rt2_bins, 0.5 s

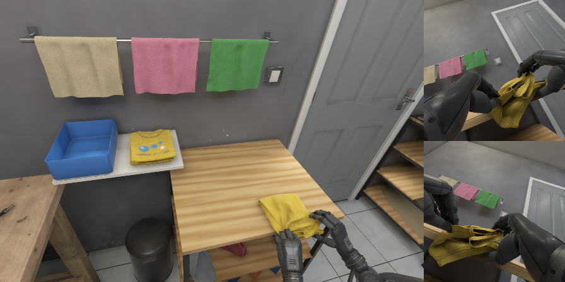R 428 -136 31, 87 41 -28, 31 0 95, 50, tips 15 14 125, 21 79 125, 4 79 125, -13 80 121, -28 82 109. L 407 -31 25, 82 -41 -40, -44 0 -90, 0, tips 14 -41 125, 22 -49 125, 3 -50 126, -13 -47 122, -28 -49 109. Base. Camera 62 390 731, 78 -24 -58, -25 -97 6

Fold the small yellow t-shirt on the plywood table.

0 129 128 132 128 128 128 121 128 128 128 128 128 128 128 128 128 128 128 128 128 128 128 128 128 128 128 128 128 255 128 128 128 128 128 128 128 128 128 128 128 128 128 128 128 128 128 128
